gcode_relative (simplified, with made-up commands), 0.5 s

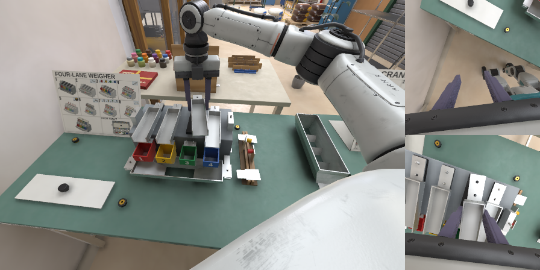R 559 -234 1026, 0 -1 -100, -40 -92 1, 50. L 320 335 1091, 0 0 -100, 1 -100 0, 61. Base. Head -27 46. Camera 141 -37 1359, 61 -32 -72, -46 -89 0

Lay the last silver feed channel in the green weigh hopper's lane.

T1 G91 G1 X7.2 Y14.6 Z-23.8 A0.3 B-0.1 C-7.4 S45.7
